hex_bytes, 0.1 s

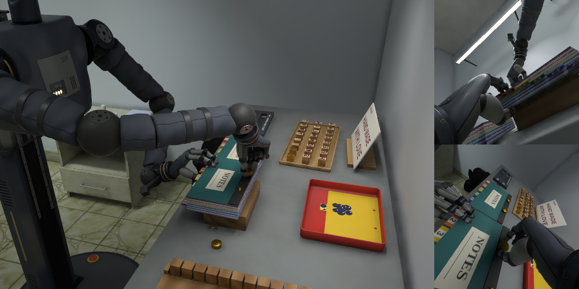R 76 542 925, 0 100 1, 40 0 92, 12, tips 15 27 125, 15 65 126, 6 43 74, -10 40 66, -21 39 59. L -25 585 989, 93 19 -30, -18 98 6, 35, tips 16 -23 124, 24 -73 125, 7 -73 124, -10 -43 56, -22 -42 51. Base. Camera 1433, -1 45 89, 100 2 0

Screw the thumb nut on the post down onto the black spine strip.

8078087FA7F8806824FFF8028107F38007ED7F48027FE7EF800800800800800800800800800800800800CBC800800800800800800800800800800800800800800800800800800
